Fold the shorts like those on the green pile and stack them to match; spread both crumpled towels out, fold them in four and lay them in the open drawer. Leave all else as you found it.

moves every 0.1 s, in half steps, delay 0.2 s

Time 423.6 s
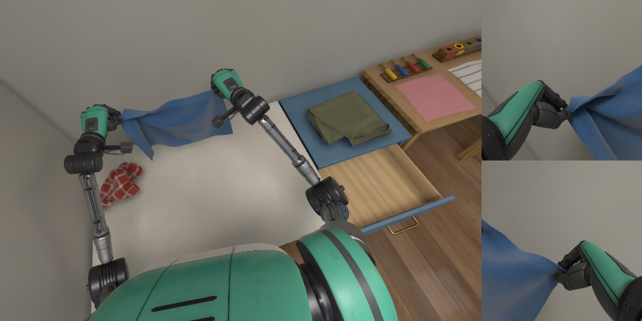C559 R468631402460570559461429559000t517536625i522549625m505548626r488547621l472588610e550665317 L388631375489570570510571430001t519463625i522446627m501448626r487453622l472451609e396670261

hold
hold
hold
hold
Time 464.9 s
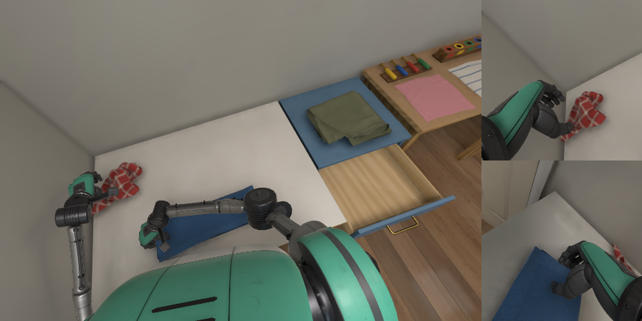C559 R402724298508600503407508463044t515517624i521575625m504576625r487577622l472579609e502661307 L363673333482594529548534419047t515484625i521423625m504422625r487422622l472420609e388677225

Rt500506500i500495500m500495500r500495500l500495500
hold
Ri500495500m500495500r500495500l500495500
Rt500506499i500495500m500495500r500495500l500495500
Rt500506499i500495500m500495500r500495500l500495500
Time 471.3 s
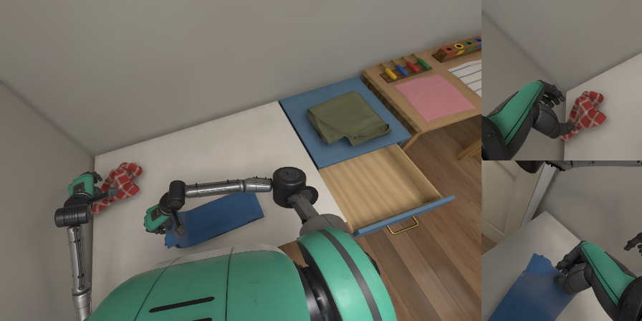C559 R416698304493600497407492463006t514529624i522550626m502550627r487549622l472549609e524655322 L363673333483594529548534419047t515484625i521423625m504422625r487422622l472420609e388677225

R559466527495502508500
R559472527495502508500
R561474528495502508500
R562482529496502509500
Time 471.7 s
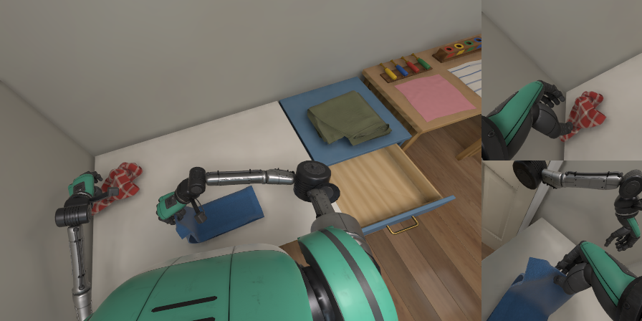C559 R428688309484599494408483464006t514530624i522551626m502551627r487549622l472549609e540653324 L363673333483594529548534419047t515484625i521423625m504422625r487422622l472420609e388677224

R565490528496502509500
R565494528495502511500
R565496528495502511500
R565508528495502511500
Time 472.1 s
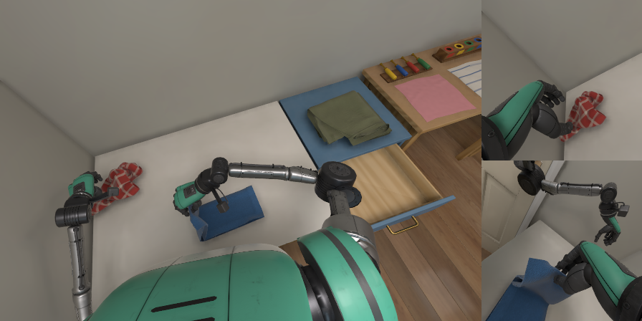C559 R442684315477597492409476466006t514531624i522551626m502551628r487549622l472549609e556653322 L363673333483594529548534419047t515484625i521423625m504422625r487422622l472420609e388677224

R565520528495500511500
R564526530495500508500
R564528530495500508500
R562536529496500509500m504483490e550498468
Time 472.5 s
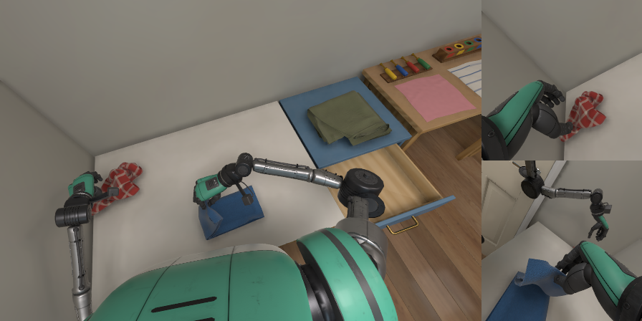C559 R455685321469594489411467468006t514531624i522551626m502552628r487549622l472549609e572654316 L363673333483594529548534419047t515484625i521423625m504422625r487422622l472420609e388677224

R562544526496500509500e542498468
R560548525496500509500
R559548527496500509500
R553550525497500508500
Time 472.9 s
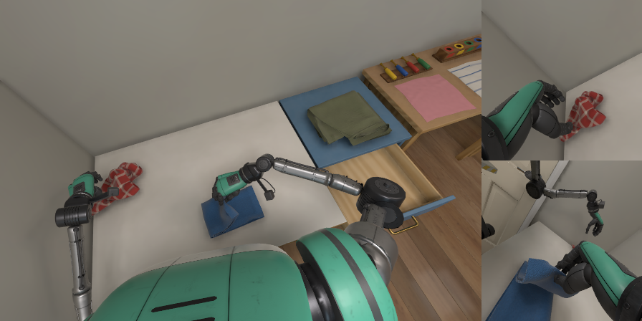C559 R469693327462592487414460469005t515532624i522552626m502552628r487549622l472549609e582654309 L363673333483594529548534419047t515484625i521423625m504422625r487422622l472420609e388677225

R546550521497500508500
R543550519497500508500
R543552519497500508500
R540554516
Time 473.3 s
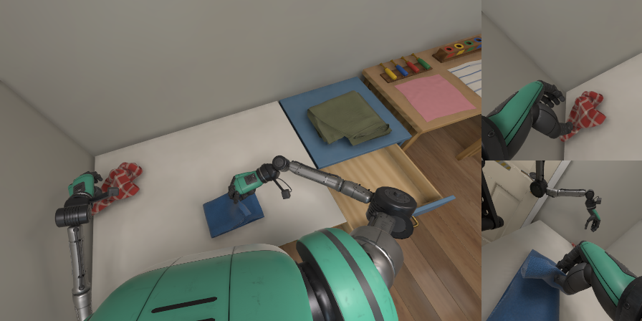C559 R480703332456589484417454470005t515532624i522552626m502552628r487549622l472549609e587656303 L363673333483594529548534419047t515484625i521423625m504422625r487422622l472420609e388677224

R534552513
R521532509
R507512504
hold
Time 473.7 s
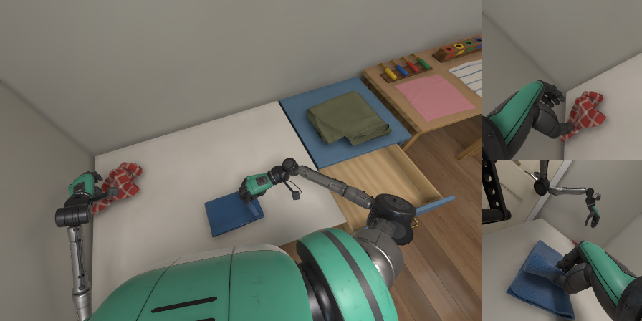C559 R488714335453587483418450471005t515532624i522552626m502552628r487549622l472549609e587659299 L363673333482594529548534419047t515484625i521423625m504422625r487422622l472420609e388677224

hold
hold
R476480489499500497500e500490512
R454462479501500496500
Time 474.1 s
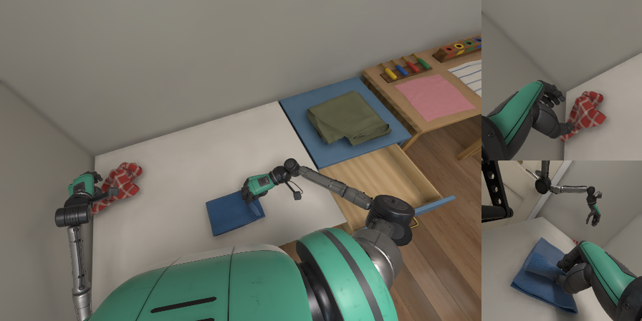C559 R489716336453587484418450471005t515532624i522552626m502552628r487549622l472549609e587660299 L363673333482594529548534419047t515484625i521423625m504422625r487422622l472420609e388677224

R443452477502500494500
R444452475503500492500
R444452475504500493500
R446454477503500495500
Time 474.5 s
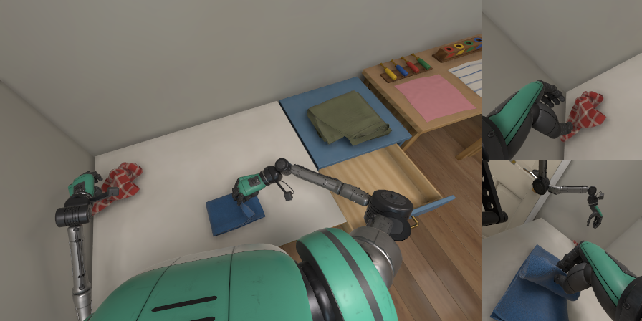C559 R480708332457589484416454470005t515532624i522552626m502552628r487549622l472549609e586658302 L363673333482594529548534419047t515484625i521423625m504422625r487422622l472420609e388677225

R449458479502500494500
R453462481502500494500
R454466482502500494500
R455466480503500492500e472490527
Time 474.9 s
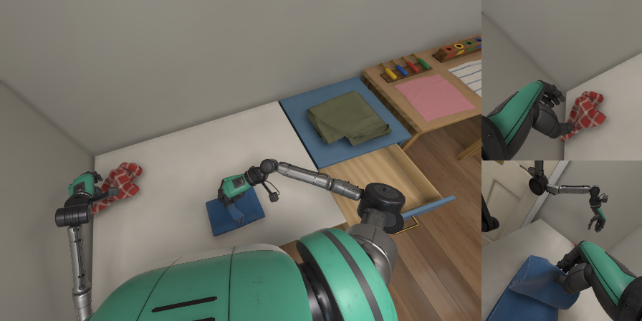C559 R469699327462591486414459469005t515532624i522552626m502552628r487549622l472549609e582657307 L363673333482594529548534419047t515484625i521423625m504422625r487422622l472420609e388677225

R454466479504500493500e469488530
R459468483503500495500
R474480488502500497500
R491492496
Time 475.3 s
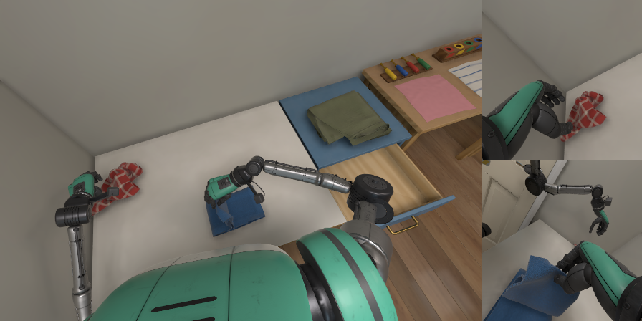C559 R459692323467594488412465468005t515532624i522552626m502552628r487549622l472549609e576655313 L363673333482594529548534419047t515484625i521423625m504422625r487422622l472420609e388677225

hold
hold
hold
hold
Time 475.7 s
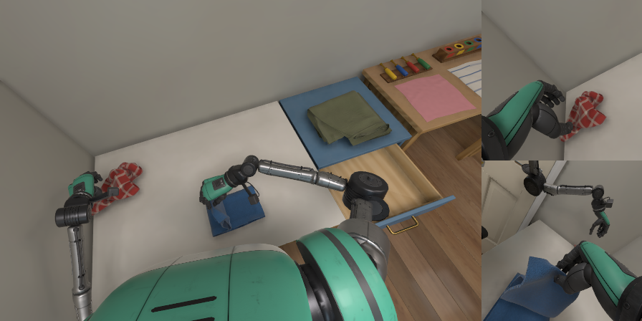C559 R457691322468594488412466468005t515531624i522552626m502552628r487549622l472549609e573655315 L363673333482594529548534419047t515484625i521423625m504422625r487422622l472420609e388677225

hold
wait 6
R479478491502500494500
R460458484503500488500
R449448479504500486500
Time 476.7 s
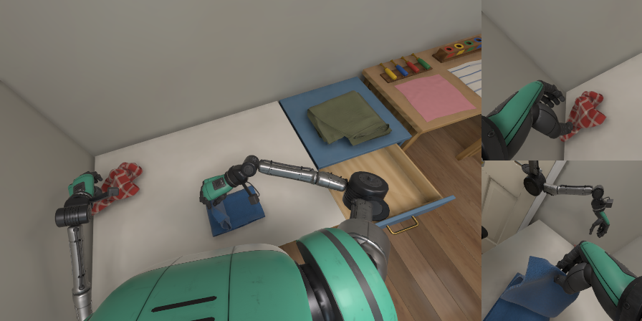C559 R457691323468594489412466468005t515531624i522552626m502552628r487549622l472549609e573655315 L363673333482594529548534419047t515484625i521423625m504422625r487422622l472420609e388677225

R450452477506500487500
R450468477505500489500
R458488480503500492500
R488502492500500500500
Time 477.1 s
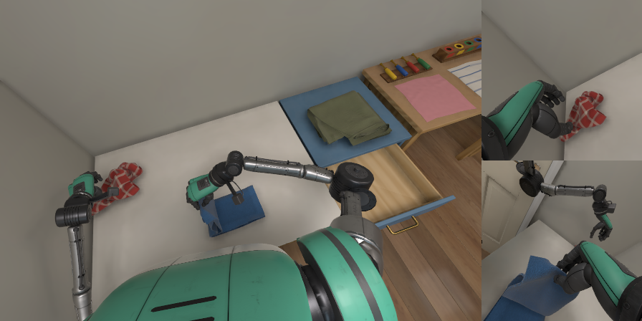C559 R448682319477597491409475467005t515531624i522551626m502552628r487549622l472549609e562651322 L363673333482594529548534419047t515484625i521423625m504422625r487422622l472420609e388677225

R521504509497500508500
R540506516497500512500
R544508517497500512500
R540514516496500509500e546502480
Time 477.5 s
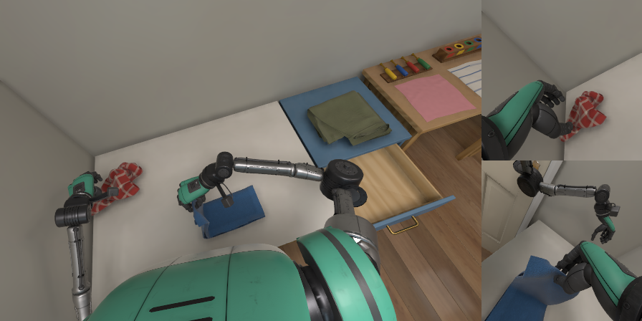C559 R445681317477597491409476467005t515531624i522551626m502552628r487548622l472549609e559651323 L363673333483594529548534419047t515484625i521423625m504422625r487422622l472420609e388677225

R535522516496500507500e541502481
R535526516497500508500
R537526517496500509500
R537530517496500509500
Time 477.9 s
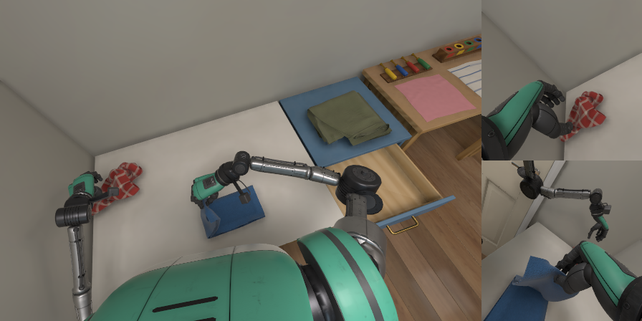C559 R453684321470595489411468468005t515531624i522551626m502552628r487549622l472549609e569652318 L363673333482594529548534419047t515484625i521423625m504422625r487422622l472420609e388677225

R537536517497500508500
R537538517498500506500
R537540517496500507500
R535540516496500507500
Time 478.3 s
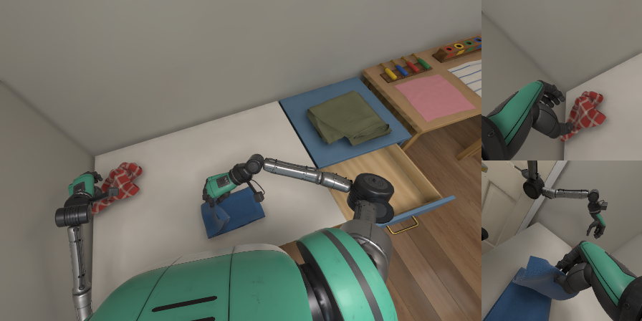C559 R461690324464592487413462469005t515532624i522552626m502552628r487549622l472549609e576655313 L363673333483594529548534419047t515484625i521423625m504422625r487422622l472420609e388677225

R537540517497500508500
R541544517497500508500
R546548518497500508500
R546550518497500508500
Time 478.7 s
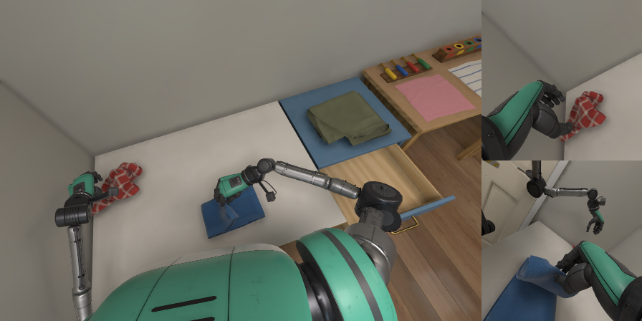C559 R468699328459590485415456470005t515532624i522552626m502552628r487549622l472549609e581657307 L363673333483594529548534419047t515484625i521423625m504422625r487422622l472420609e388677225

R545550520497500508500
R545554520497500505500e504508486
R540552516
R524532511
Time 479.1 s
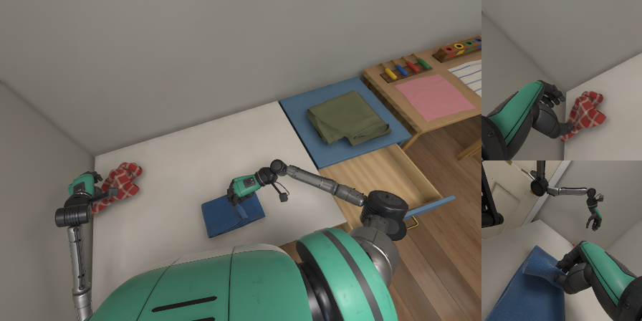C559 R478709332454587484418451470005t515532624i522552626m502552628r487549622l472549609e584660302 L363673333483594529548534419047t515484625i521423625m504422625r487422622l472420609e388677225

R509512501
hold
R500498500
hold
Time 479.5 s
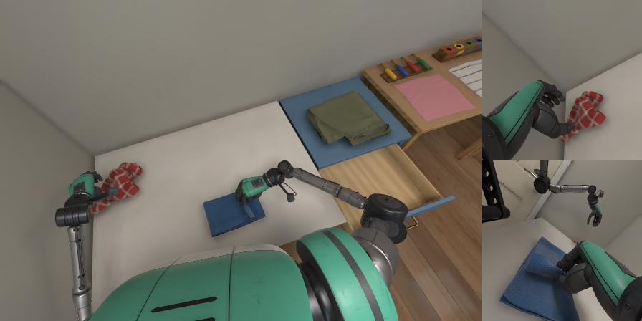C559 R483716334453586483419450471005t515532624i522552626m502552628r487549622l472549609e584661301 L363673333482594529548534419047t515484625i521423625m504422625r487422622l472420609e388677224

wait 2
Rt504530487i497483492m502491493r500504500l498506501
R500500500t501507497i499504499m501509497r499517501l498516502
Rt500487501i500522500m501520498r498529501l500528500
Rt500481501i499521499m501522498r501521500l501522499
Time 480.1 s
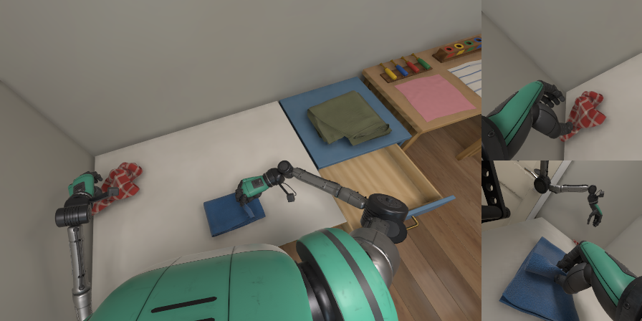C559 R483716334453587483418450471006t515532624i522553626m502553628r487550622l472550610e584661301 L363673333482594529548534419047t515484625i521423625m504422625r487422622l472420609e388677224

Rt500479501i498522497m502517498r502509498l502512499
Rt500491500i499509499m501508499r502504498l502506499
Rt500499500i500502500m501501500l501504499
hold
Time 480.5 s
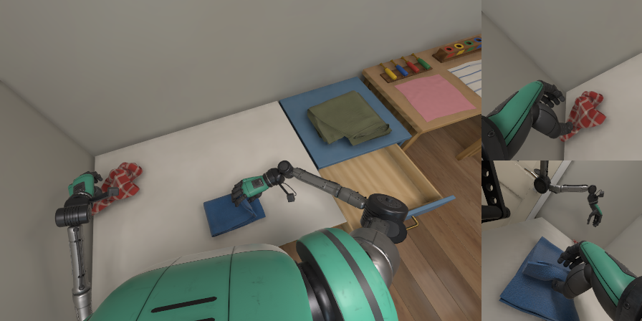C559 R483716334453587483418450471044t515517624i521576625m503577625r487575623l471576610e584661301 L363673333482594529548534419047t515484625i521423625m504422625r487422622l472420609e388677224

hold
hold
R502500501
hold
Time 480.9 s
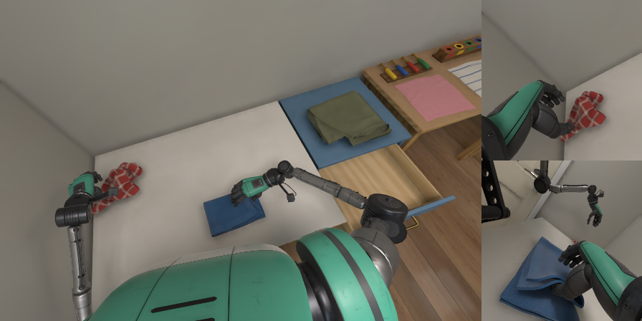C559 R483716334453587483418450471047t515516624i521578625m504578625r488578622l472580609e584661301 L363673333482594529548534419047t515484625i521423625m504422625r487422622l472420609e388677224

hold
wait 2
R504500501
R518500505501500498500
R536500511502500497500
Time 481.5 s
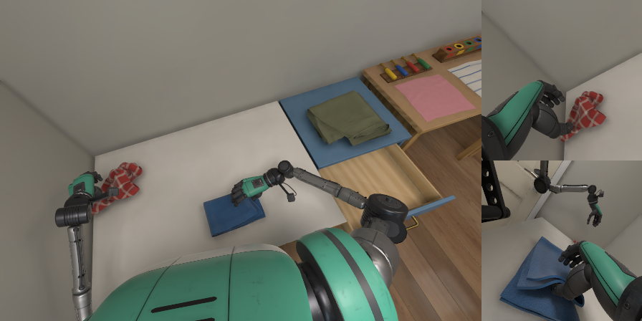C559 R484716334453587483418450471047t515516624i521578625m504578625r488578622l472580609e584661301 L363673333482594529548534419047t515484625i521423625m504422625r487422622l472420609e388677224

R543500514502500494500
R545500515502500494500
R544500517502500494500
R542498516503500492500
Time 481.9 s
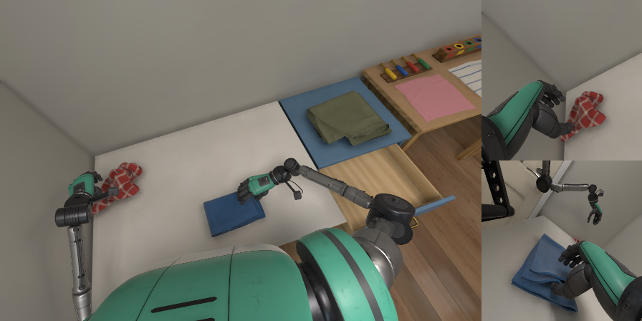C559 R491717337456588484417453470047t515516624i521578625m504578625r488578622l472580609e587659300 L363673333482594529548534419047t515484625i521423625m504422625r487422622l472420609e388677224

R537478512505500484500
R526452508507500478500
R492432495509500475500
R460426481509500475500
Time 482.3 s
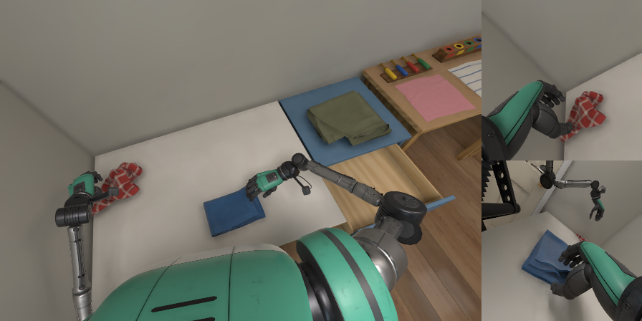C559 R500714340463592487413461469047t515516624i521578625m504578625r488578622l472580609e591654299 L363673333482594529548534419047t515484625i521423625m504422625r487422622l472420609e388677224

R460448484508500484500e496478521
hold
hold
hold
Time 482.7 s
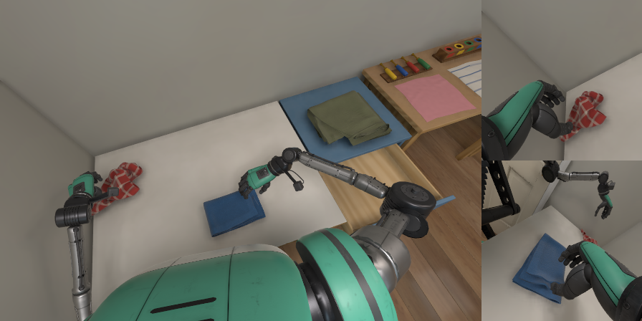C559 R495702337478597492409476467047t515516624i521578625m504578625r488578621l472580609e592647303 L363673333483594529548534419047t515484625i521423625m504422625r487422622l472420609e388677224

hold
hold
R470498487503500492500
R442498479504500486500
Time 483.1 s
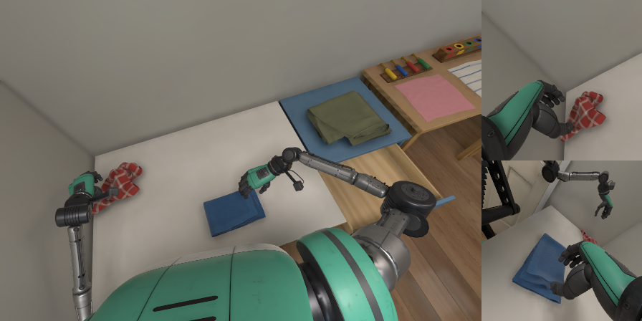C559 R495702337477597492409476467047t515516624i521578625m504578625r488578621l472580609e592647303 L363673333482594529548534419047t515484625i521423625m504422625r487422622l472420609e388677225

R428498474507500483500
R431498474507500483500
R431498474507500483500
R431498474507498483500
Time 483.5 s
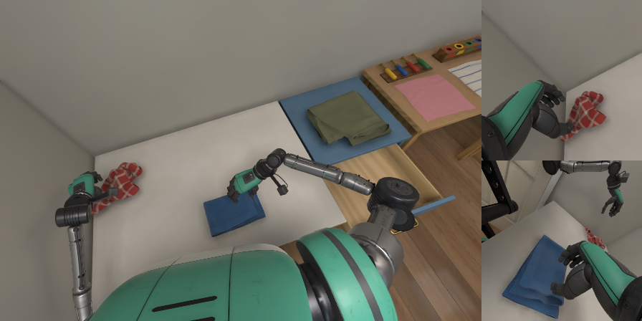C559 R484702333487599495407486467047t515516624i521578625m504578625r488578621l472580609e586650307 L363673333482594529548534419047t515484625i521423625m504422625r487422622l472420609e388677225

R426504471508498481500
R418512468509500479500
R414516467509500479500e402512536
R418518468509500479500
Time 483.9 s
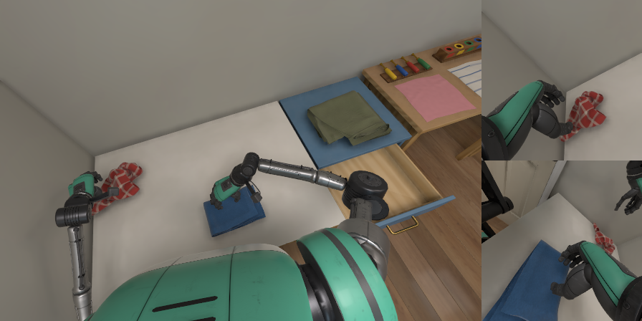C559 R469703328502600500406501466047t515516624i521578625m504578625r488578621l472580609e572654315 L363673333482594529548534419047t515484625i521423625m504422625r487422622l472420609e388677225

R432530472508500484500
R451540480505500492500
R476528489502500497500
R493510496
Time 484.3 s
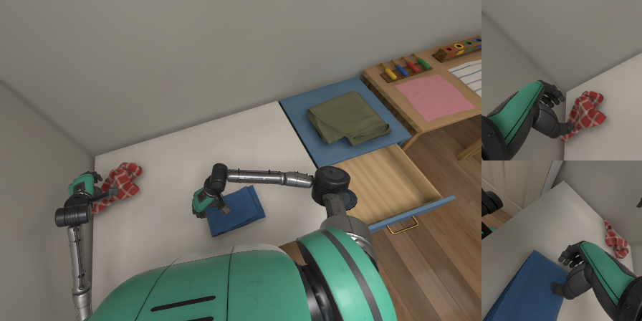C559 R453709322516599505407516466047t515516624i521578625m504578625r488578621l472580609e552657321 L363673333482594529548534419047t515484625i521423625m504422625r487422622l472420609e388677225

hold
hold
hold
hold
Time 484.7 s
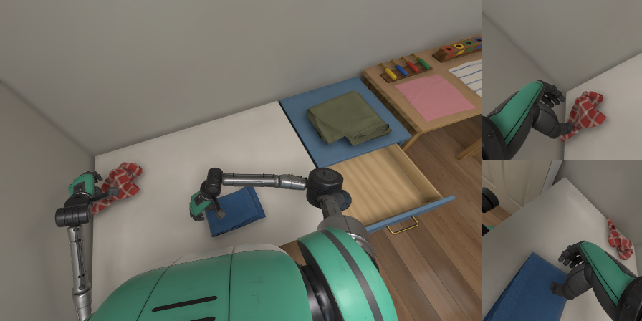C559 R451711321516598505407517467047t515516624i521578625m504578625r488578621l472580609e548659321 L363673333482594529548534419047t515484625i521423625m504422625r487422622l472420609e388677225

R502518501
R503536499
R503544499
R502540501
R500530500
